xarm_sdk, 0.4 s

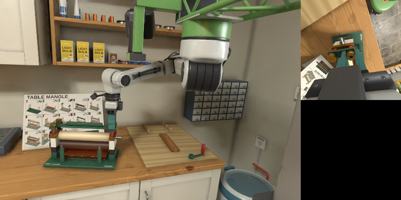R 628 256 1093, 0 0 -100, -98 21 0, 24. Base. Camera -210 300 1423, 94 -25 -23, -24 -97 6
arm.set_servo_cartesian([627.6, 256.0, 1093.0, 179.8, -0.2, -102.0])
arm.set_gripper_position(222)
base.move(0.0, 0.0, 0.0)

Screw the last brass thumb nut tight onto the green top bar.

arm.set_servo_cartesian([627.8, 256.1, 1094.6, 180.2, -0.2, -154.5])
arm.set_gripper_position(167)
